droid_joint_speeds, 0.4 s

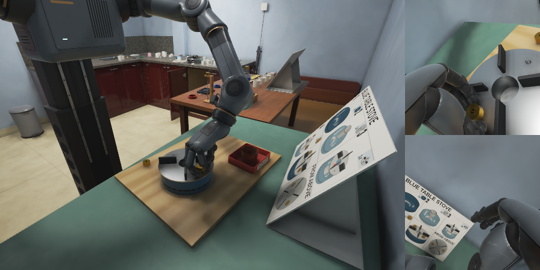R joints 110 35 -66 66 -103 90 -126, 598 69 558, 0 0 -100, 100 0 0, 96, tips 17 -13 122, 29 106 124, 6 107 125, -18 107 121. L joints 82 24 -125 52 -6 50 68, 564 -14 82, 0 1 -100, 33 94 1, 26, tips 18 -26 123, 25 -68 124, 6 -69 125, -14 -42 57. Torso joints 779. Camera 823 -386 424, -50 73 -47, 83 56 -1

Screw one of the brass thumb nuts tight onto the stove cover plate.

[0.00, 0.00, 0.00, 0.01, 0.00, 0.00, 0.00, 0.00, 0.000, 0.000, 0.000, 0.000, 0.000, 0.000, 0.000, 0.000, 0.000, 0.000, 0.000, 0.000, 0.20, 0.46, 0.00, 1.01, 0.07, -1.31, 0.94, 0.71, -0.003, 0.001, 0.002, 0.001, -0.003, -0.001, 0.000, 0.000, 0.000, 0.000, 0.002, 0.013, 0.000]
